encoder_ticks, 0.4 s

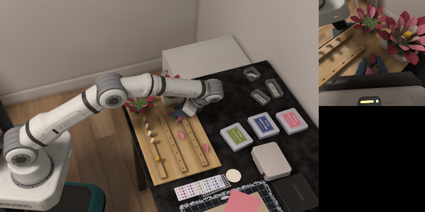R joints -19 55 56 21 102 32, 597 261 38, -60 16 -78, 26 97 0, 29. Torso joints 290. Base. Camera 642 -741 1258, -7 64 -76, 100 9 -2
1836,2670,2689,2281,3204,2408,29,290,0,0,2048

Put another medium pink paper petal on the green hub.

1831,2663,2726,2280,3175,2399,29,290,0,0,2048
